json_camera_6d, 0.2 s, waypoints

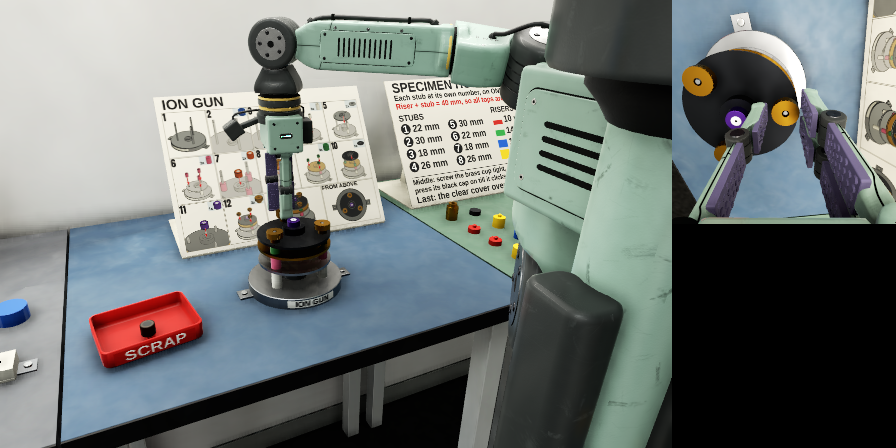R -85 -34 795, -1 91 41, -29 -39 87, 30. Base. Camera 418, 1 -92 -40
{"arm": {"position": [-0.085, -0.034, 0.795], "rotation": [-0.957, 0.113, -0.269, -0.291, -0.390, 0.874], "gripper": 0.030}, "base": [0.000, 0.000, 0.000]}

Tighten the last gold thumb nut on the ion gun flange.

{"arm": {"position": [-0.085, -0.035, 0.794], "rotation": [-0.922, 0.151, -0.356, -0.387, -0.377, 0.842], "gripper": 0.029}, "base": [0.000, 0.000, 0.000]}
